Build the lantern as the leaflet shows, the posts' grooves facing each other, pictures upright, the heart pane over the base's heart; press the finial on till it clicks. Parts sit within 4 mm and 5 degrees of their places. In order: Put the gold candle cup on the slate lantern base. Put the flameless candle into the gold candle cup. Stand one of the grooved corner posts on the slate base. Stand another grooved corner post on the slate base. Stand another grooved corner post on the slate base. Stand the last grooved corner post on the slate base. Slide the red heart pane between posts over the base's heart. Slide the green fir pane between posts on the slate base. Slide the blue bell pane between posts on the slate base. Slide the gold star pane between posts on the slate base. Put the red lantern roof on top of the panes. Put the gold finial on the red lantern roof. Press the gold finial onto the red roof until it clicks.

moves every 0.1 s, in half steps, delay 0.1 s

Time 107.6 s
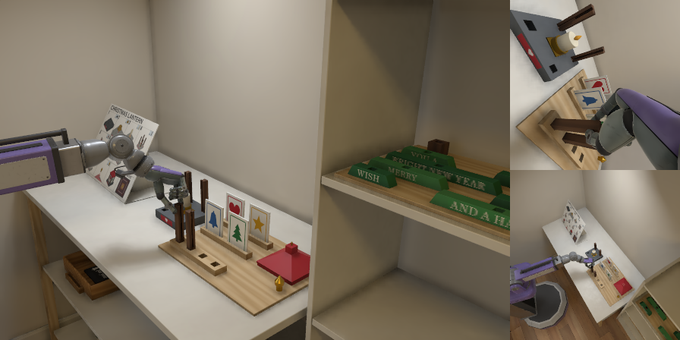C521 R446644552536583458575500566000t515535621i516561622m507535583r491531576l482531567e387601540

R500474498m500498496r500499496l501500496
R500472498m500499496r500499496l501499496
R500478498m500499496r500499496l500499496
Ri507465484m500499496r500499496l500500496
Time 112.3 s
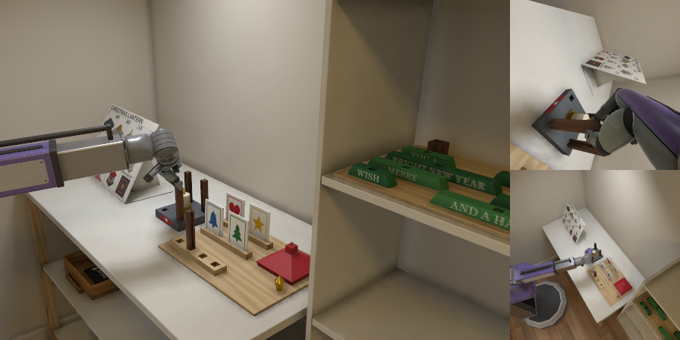C521 R441640583543584533438500579000t515535622i516561622m507533570r492529564l483531556e416597537

hold
R500504498
hold
hold
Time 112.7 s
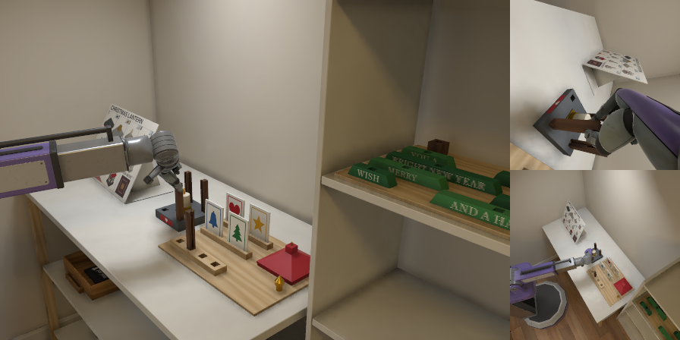C521 R441641583543584533438500579000t515535622i516561622m507533570r492529564l483531556e416598537

hold
R500508498
R500516498
R500516498
R500512498t505527487i505473490r500500499
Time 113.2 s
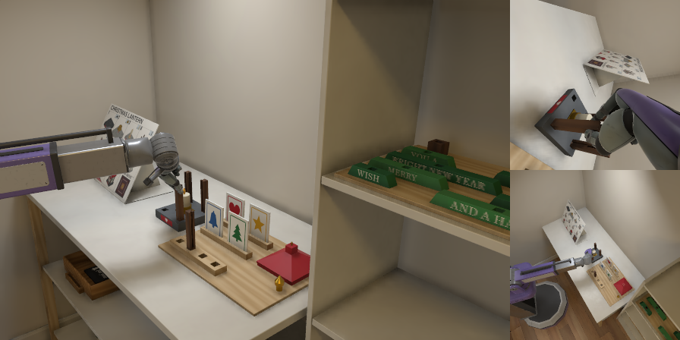C521 R441643583543584533438500579000t515535622i516561622m507533570r492529564l483531556e416600537

Rt501510497i501491498
R498502498t499500500i500501500r499500500
Rt500499500r499500500
Ri500501500r500500499
